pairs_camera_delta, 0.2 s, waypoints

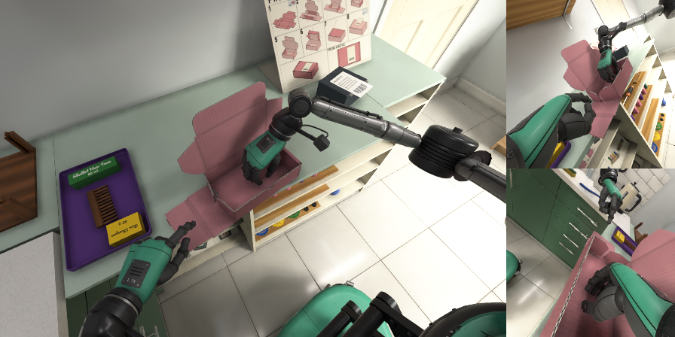R 29 23 641, 3 56 83, -84 47 -28, 16, tips 15 31 125, 21 62 125, 4 63 125, -12 63 122, -27 65 110. L -152 178 493, 18 18 97, -15 98 -16, 0, tips 33 -78 95, 29 -110 121, 5 -40 64, -10 -37 59, -22 -38 54. Base. Camera 1464, -3 -56 -83

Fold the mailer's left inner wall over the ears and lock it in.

R: position x=+0 y=+6 z=+10 rotation rx=-0.6 ry=+0.0 rz=+0.0 grip=-1 thumb thumb_x=+0 thumb_y=+1 thumb_z=+0 index index_x=+0 index_y=+0 index_z=+0 middle middle_x=+0 middle_y=+1 middle_z=+0 ring ring_x=+0 ring_y=+0 ring_z=-1 little little_x=+0 little_y=+0 little_z=+0 | L: position x=+1 y=+28 z=+5 rotation rx=+4.2 ry=-2.5 rz=+0.9 thumb thumb_x=+0 thumb_y=+0 thumb_z=+0 index index_x=+0 index_y=+0 index_z=+0 middle middle_x=+0 middle_y=+0 middle_z=+0 ring ring_x=+0 ring_y=+0 ring_z=+0 little little_x=+0 little_y=+0 little_z=+0 | base forward=+0 left=+0 turn_left=+0.0
